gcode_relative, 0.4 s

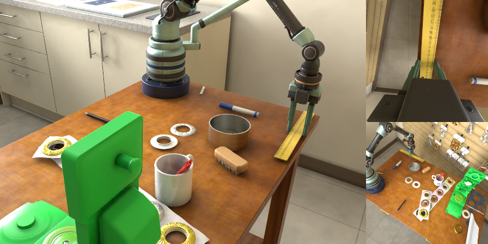R 389 320 21, 1 1 -100, -68 -73 -1, 33. Camera 1170 -200 520, -85 20 -48, 21 98 2

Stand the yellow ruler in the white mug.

G91 G1 X27.7 Y-45.0 Z67.0 A3.1 B-5.8 C2.2 S22.9
